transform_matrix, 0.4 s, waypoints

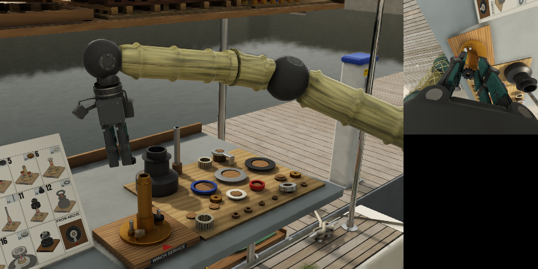R 840 216 250, -10 -6 -99, 56 -83 -1, 27. Camera 210 1055 684, 42 -84 -34, -89 -45 1
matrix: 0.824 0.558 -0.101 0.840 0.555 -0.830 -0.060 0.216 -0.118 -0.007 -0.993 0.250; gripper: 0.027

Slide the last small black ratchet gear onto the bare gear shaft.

matrix: 0.772 0.629 -0.094 0.842 0.625 -0.778 -0.067 0.225 -0.115 -0.007 -0.993 0.119; gripper: 0.021
